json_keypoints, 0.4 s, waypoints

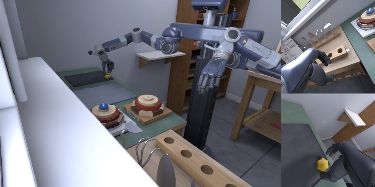R 233 -689 55, 0 0 -100, -93 -35 0, 56, tips 15 11 124, 24 82 125, 7 82 125, -10 40 66, -21 39 60. L 412 191 235, 0 0 -100, -100 0 0, 30, tips 15 -24 124, 24 -69 125, 7 -70 125, -10 -40 66, -22 -39 59. Base. Camera 1125 443 533, -69 -59 -42, -66 75 4
{"right": {"points": [233.2, -688.6, 174.6, 268.6, -675.1, 54.6, 197.6, -702.0, 54.6], "thumb": [15.0, 11.4, 124.3], "index": [24.1, 82.1, 125.4], "middle": [6.7, 82.5, 125.2], "ring": [-9.6, 40.3, 65.9], "little": [-21.0, 38.9, 59.7]}, "left": {"points": [412.6, 190.8, 354.8, 387.3, 190.8, 234.8, 437.6, 190.7, 234.8], "thumb": [14.9, -24.4, 124.5], "index": [24.0, -69.5, 125.1], "middle": [6.8, -69.8, 125.2], "ring": [-9.9, -40.1, 66.2], "little": [-21.6, -39.1, 59.3]}, "base": [0.0, 0.0, 0.000]}

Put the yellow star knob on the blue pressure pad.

{"right": {"points": [233.5, -686.1, 147.7, 269.2, -673.1, 27.7, 197.4, -698.5, 27.8], "thumb": [15.0, 11.3, 124.3], "index": [24.1, 82.3, 125.5], "middle": [6.7, 82.6, 125.3], "ring": [-9.6, 40.4, 65.9], "little": [-20.8, 38.9, 59.7]}, "left": {"points": [412.5, 190.6, 354.9, 387.2, 190.7, 234.9, 437.5, 190.6, 234.8], "thumb": [14.8, -24.8, 124.3], "ring": [-9.9, -40.3, 66.4], "little": [-20.9, -39.1, 59.2]}}
